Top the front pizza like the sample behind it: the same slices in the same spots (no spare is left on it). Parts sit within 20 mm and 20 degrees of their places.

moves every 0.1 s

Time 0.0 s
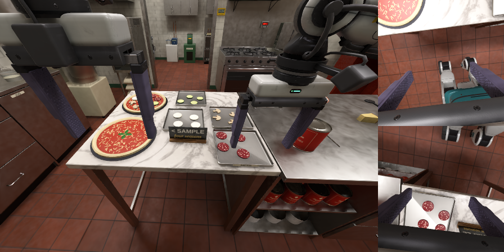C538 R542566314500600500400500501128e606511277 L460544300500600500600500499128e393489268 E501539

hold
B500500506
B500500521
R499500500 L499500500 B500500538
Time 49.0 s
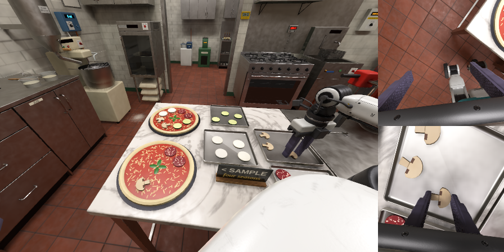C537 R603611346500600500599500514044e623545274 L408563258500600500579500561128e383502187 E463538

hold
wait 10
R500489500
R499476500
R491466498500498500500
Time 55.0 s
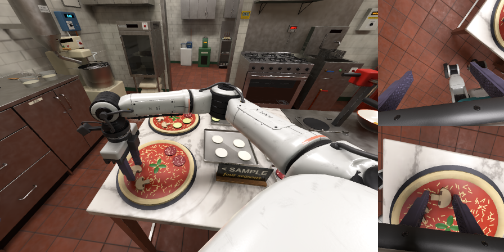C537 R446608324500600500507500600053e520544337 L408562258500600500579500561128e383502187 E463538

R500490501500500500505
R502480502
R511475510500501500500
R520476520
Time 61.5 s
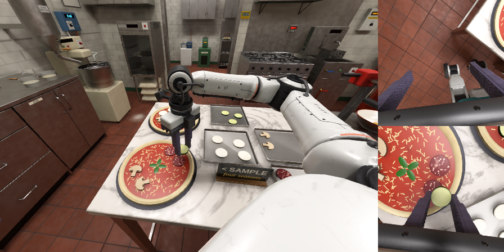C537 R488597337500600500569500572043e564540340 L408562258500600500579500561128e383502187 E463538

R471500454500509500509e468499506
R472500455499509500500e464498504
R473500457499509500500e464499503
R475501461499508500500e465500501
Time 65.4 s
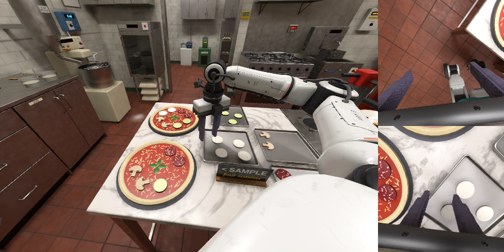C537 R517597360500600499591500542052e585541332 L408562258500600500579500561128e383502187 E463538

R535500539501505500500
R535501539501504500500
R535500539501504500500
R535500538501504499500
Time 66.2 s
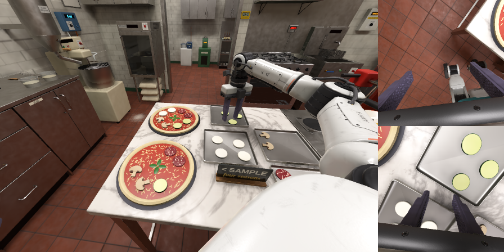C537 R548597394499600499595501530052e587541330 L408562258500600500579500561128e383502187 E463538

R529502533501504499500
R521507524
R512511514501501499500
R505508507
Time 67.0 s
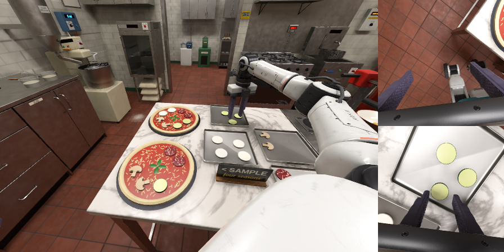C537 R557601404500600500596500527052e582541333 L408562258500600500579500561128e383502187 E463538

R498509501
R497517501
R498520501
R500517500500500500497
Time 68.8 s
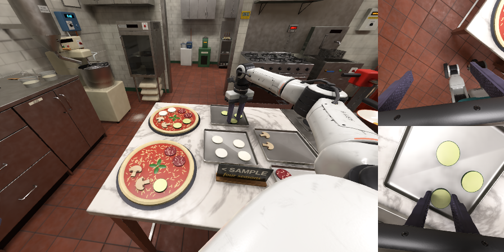C538 R556608404500600500596500527043e582543333 L408562258500600500579500561128e383502187 E463538

R491473490500499500500
R483472481500498500500
R476479472500497500500
R470489465499496500500
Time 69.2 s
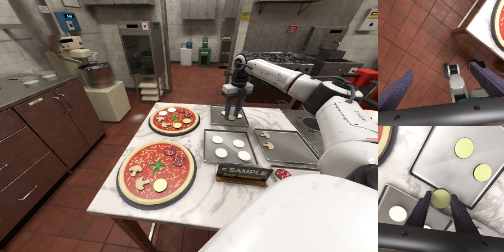C537 R547598394500600501595499531043e586540331 L408562258500600500579500561128e383502187 E463538

R467496462499495500500
R466499462499495501500
R466500461499496501500
R466501461499496500500
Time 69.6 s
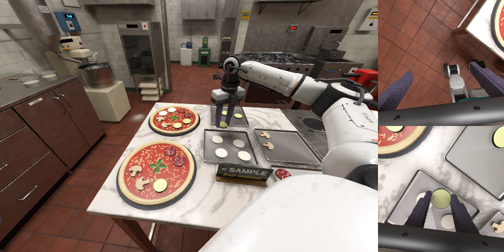C537 R533597377500600501593499537043e590541329 L408562258500600500579500561128e383502187 E463538

R466501461499495500500
R465500462499495501500e494497504 Le501500500
R466500462499495501500
R466500461499495500500
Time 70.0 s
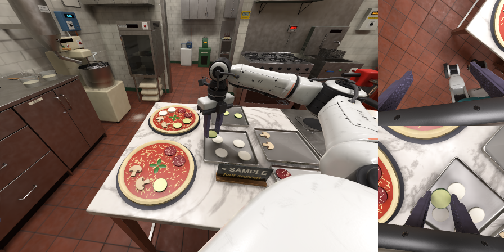C537 R518597360500600501590499544043e587540330 L408562258500600500579500561128e384501187 E463538

R466500461499496500500
R466500462499496501500
R466500462499495501500
R466500462499495500500
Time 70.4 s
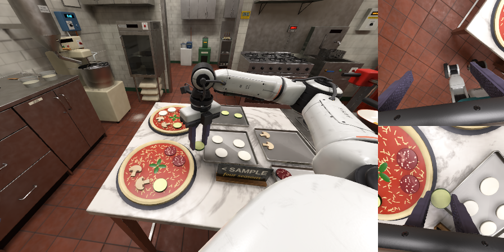C537 R502597342500600500586500550043e578540335 L408562258500600500579500561128e384501187 E463538

R467500462499495500500e469498513
R467501462500495500500e467498511
R469501464500496500500e466499510
R471501468499496501500e467500508
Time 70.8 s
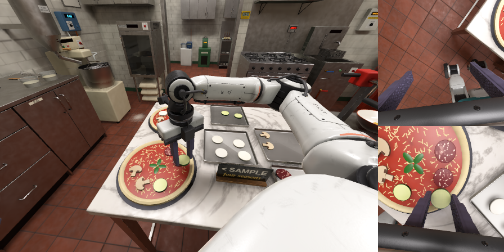C537 R490597328501600501583499556043e563540340 L408562258500600500579500561128e384501187 E463538

R479505477499497501500e476501505
R488509486
R494506494
R498502498
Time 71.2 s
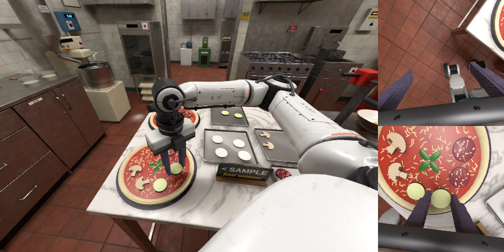C537 R483599320500600500582500558043e555541341 L408562258500600500579500561128e384501187 E463538

hold
hold
R500508501
R500516501
R500517501
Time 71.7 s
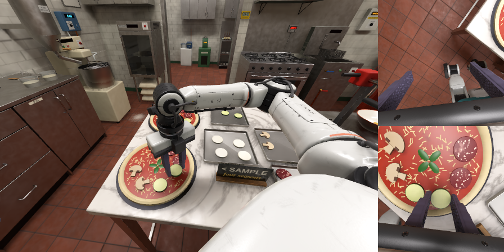C537 R483603321500600500582500558043e556542341 L408562258500600500579500561128e384501187 E463538

R500515501
R500511500
R500507500500499500509
hold
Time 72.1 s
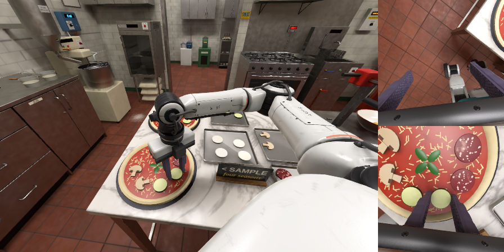C537 R483608321500600500581500558043e556545341 L408562258500600500579500561128e384501187 E463538

hold
hold
hold
hold
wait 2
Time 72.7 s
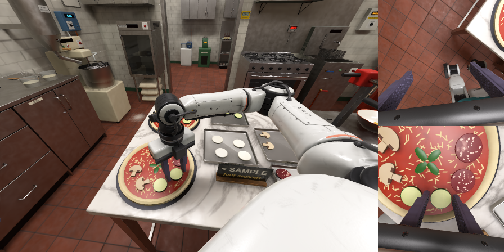C537 R483608321500600500581500558052e556545341 L408562258500600500579500561128e384501187 E463538

R500490500500500500507
R501479500
R504468502
R510461506
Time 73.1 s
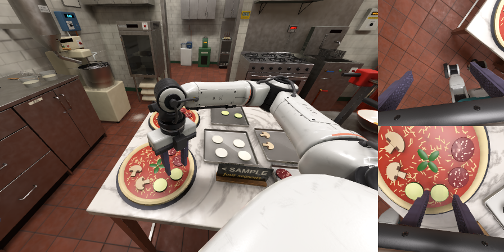C537 R485597322500600500581500559059e556541341 L408562258500600500579500561128e384501187 E463538

R521462512
R532468518
R539478522
R543488524
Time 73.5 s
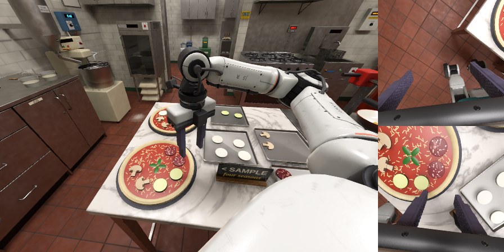C537 R499585330499600500581501558059e570537338 L408562258500600500579500561128e384501187 E463538

R545496525
R545501525
R544508524
R542515523
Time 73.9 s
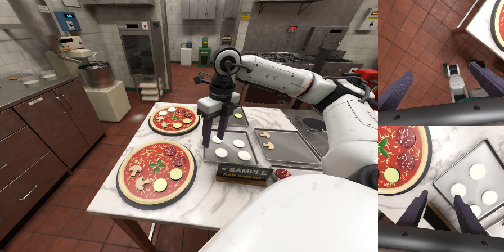C537 R519587341499600499581501559059e589538329 L408562258500600500579500561128e384501187 E463538

R535523520
R526529515
R515528508
R506522503
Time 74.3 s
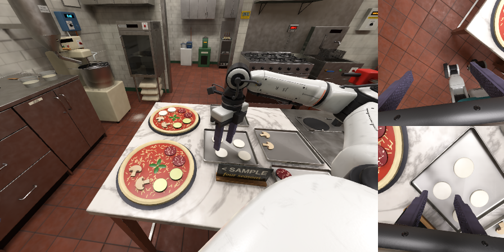C537 R529597346500600499581501558059e599540321 L408562258500600500579500561128e384501187 E463538

R501512501
hold
hold
R500509501
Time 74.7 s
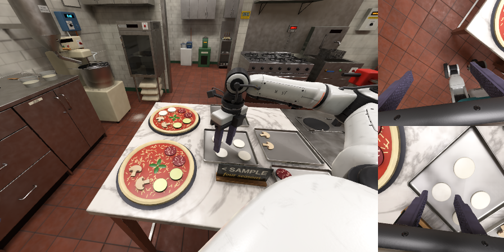C537 R529601347500600500581500558059e599541321 L408562258500600500579500561128e384501187 E463538

R501518502
R501520501
R500517500501501500497
R500512500501501500496
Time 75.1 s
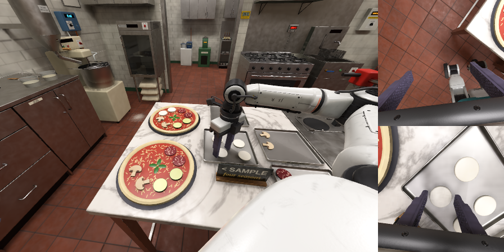C537 R529609347500600500582500558059e600542321 L408562258500600500579500561128e384501187 E463538

R500508500500500500500
R500504500
R500501500500500500497
hold
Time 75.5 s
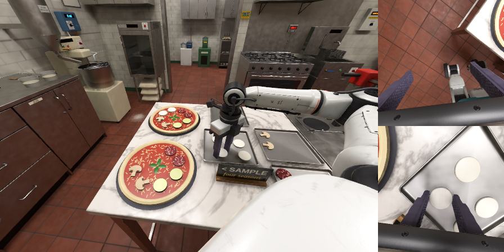C537 R529610347500600500582500558052e600542321 L408562258500600500579500561128e384501187 E463538

R500500500500500500497
hold
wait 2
R500489500
R497478500
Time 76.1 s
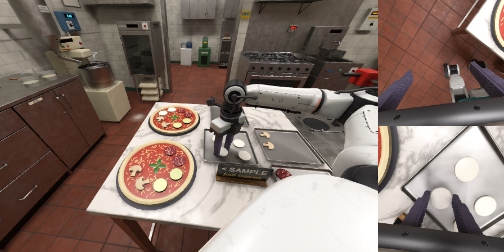C538 R529607347500600500582500558050e600542321 L408562258500600500579500561128e384501187 E463538

R485472499
R471472497e477495520 Le500500499
R458480496
R450490496
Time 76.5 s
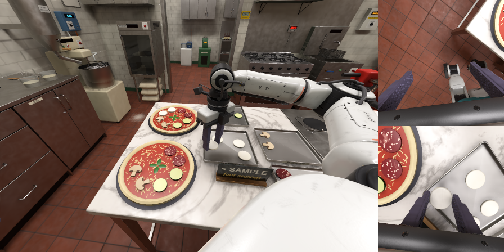C537 R515597346500600500581500558050e590540328 L408562258500600500579500561128e384501187 E463538

R446497495
R446499495
R446500495
R446501495
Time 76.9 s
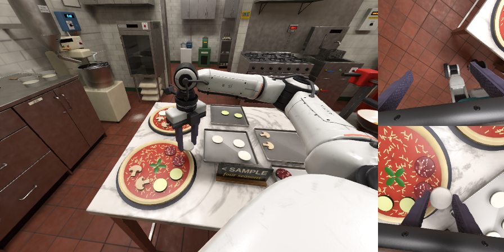C537 R490597343501600500582499558050e567540339 L408562258500600500579500561128e384501187 E463538

R447501495
R447500495e450497506
R446499495e450496503
R447500496e451496497
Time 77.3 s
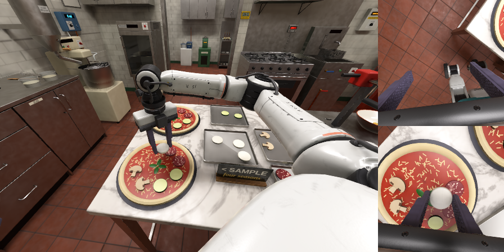C537 R467597341501600500582500558050e543540342 L408562258500600500579500561128e384501187 E463538

R449501496
R453501496
R466505497
R479509499
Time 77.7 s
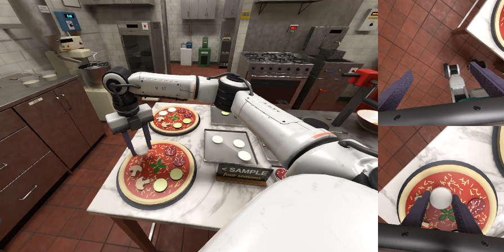C537 R449599339501600500582499558050e524539338 L408562258500600500579500561128e384501187 E463538

R490507500
hold
hold
hold
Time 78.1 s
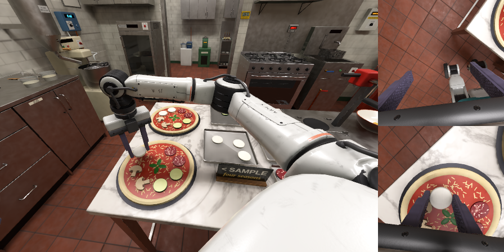C537 R447600339500600500582500558050e522540338 L408562258500600500579500561128e384501187 E463538

hold
R501508501
R501516501
R501517501
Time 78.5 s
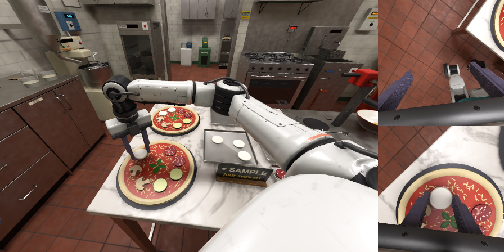C537 R448604339500600500582500558050e522542338 L408562258500600500579500561128e384501187 E463538

R500515500
R500511500
R500507500500500500509
hold
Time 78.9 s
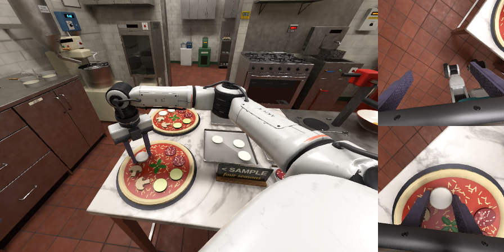C537 R448608339500600500582500558050e523544338 L408562258500600500579500561128e384501187 E463538

R500501500
hold
hold
hold
R500489500
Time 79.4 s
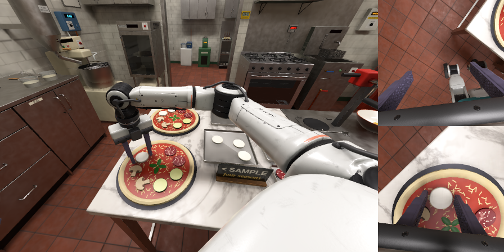C537 R448609339500600500582500558059e523544338 L408562258500600500579500561128e384501187 E463538

R503478501
R517474505
R533477511
R545485516
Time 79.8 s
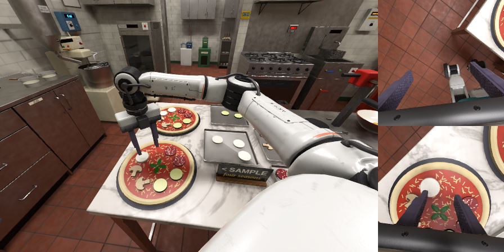C537 R458598343500600500582500558059e530540340 L408562258500600500579500561128e384501187 E463538

R550494517
R552499517
R552500518
R552500518
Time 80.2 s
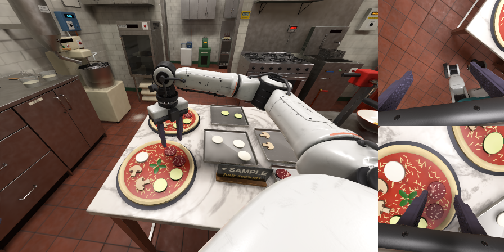C537 R478597350500600500582500558059e552540342 L408562258500600500579500561128e384501187 E463538

R552501518
R552501518
R552500518
R552500517
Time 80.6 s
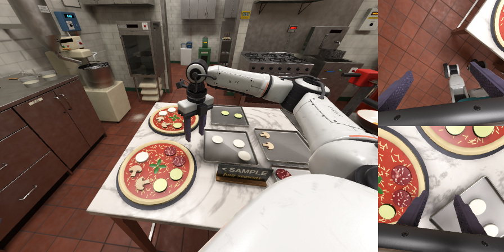C537 R504597359500600500582500558059e573541337 L408562258500600500579500561128e384501187 E463538

R552500517
R550501517
R545502516
R533507512
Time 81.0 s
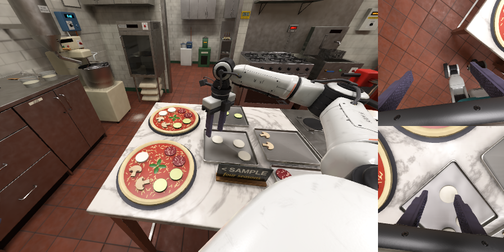C537 R525598366500600500582500558059e588541329 L408562258500600500579500561128e384501187 E463538

R520511507
R509509503
R502503501500500500500
hold
hold
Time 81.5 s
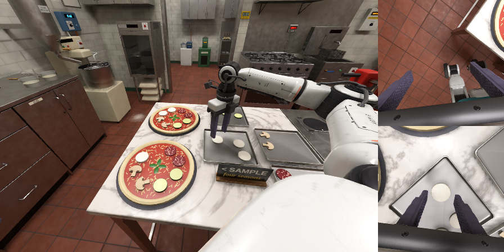C537 R528601367500600500581500558059e592541327 L408562258500600500579500561128e384501187 E463538

R500509500
R500518500
R501520500
R500517500500500500497
